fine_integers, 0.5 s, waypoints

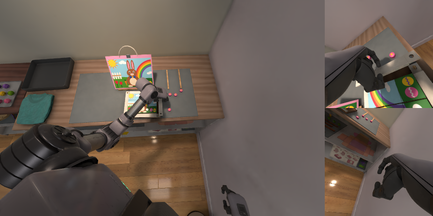R 259 -330 94, 0 0 -100, 85 52 1, 13, tips 16 27 109, 23 66 109, 5 44 74, -11 40 66, -27 38 59. L 456 277 68, -7 7 -99, -79 61 10, 11, tips 15 -27 109, 22 -61 110, 5 -45 62, -12 -43 55, -28 -40 50. Base. Head 41 69. Camera 202 37 828, 27 24 -93, 66 -75 0
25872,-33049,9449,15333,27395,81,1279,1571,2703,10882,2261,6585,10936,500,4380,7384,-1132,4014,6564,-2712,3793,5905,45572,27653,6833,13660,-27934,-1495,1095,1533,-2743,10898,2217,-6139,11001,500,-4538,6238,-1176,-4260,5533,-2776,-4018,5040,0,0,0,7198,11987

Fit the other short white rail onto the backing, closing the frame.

25916,-33013,9478,15309,27415,99,1335,1578,2696,10884,2257,6574,10929,500,4393,7350,-1143,4042,6571,-2747,3824,5902,45191,28698,5099,13275,-28069,-1765,0,1776,-3745,10492,2121,-5271,10557,500,-4501,6276,-1161,-4223,5566,-2755,-4026,5034,-3,-7,2,7179,11987
